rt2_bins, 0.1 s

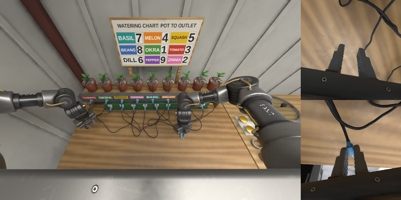R 356 -218 90, -29 -14 -95, 42 -91 0, 13. L 421 405 132, 7 8 -99, 77 -64 0, 27. Base. Head 0 52. Camera 125 0 780, 62 0 -79, 0 -100 0

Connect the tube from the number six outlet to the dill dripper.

0 131 126 131 128 129 116 255 128 128 128 128 128 128 193 128 128 128 128 128
